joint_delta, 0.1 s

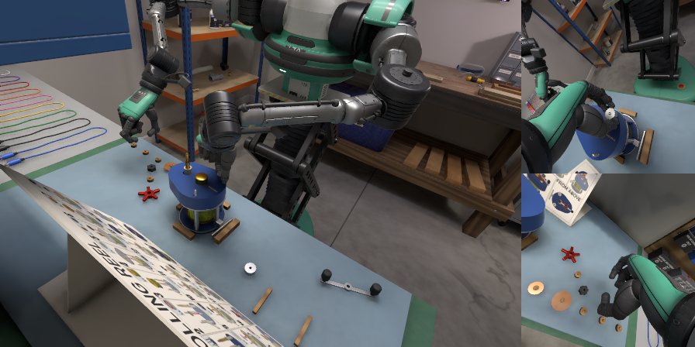R joints 92 67 -109 119 41 -54 72, 483 -234 113, 0 0 -100, 100 -1 0, 18, tips 17 24 106, 17 70 108, 7 43 74, -10 41 66, -21 39 59. L joints 80 24 -82 65 116 -90 -96, 482 54 150, -3 -2 -100, 71 70 -3, 18, tips 18 -30 124, 24 -63 125, 6 -63 125, -10 -41 58, -22 -41 52. Torso joints 292. Base. Camera 857 358 525, -70 -38 -60, -56 82 12

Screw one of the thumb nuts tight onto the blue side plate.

R500500500500500500500501t500500500m500500499r500500500l500500499 L500500500499500500500506t499502500i500498500m500497500r500500500l500500500 B500500500
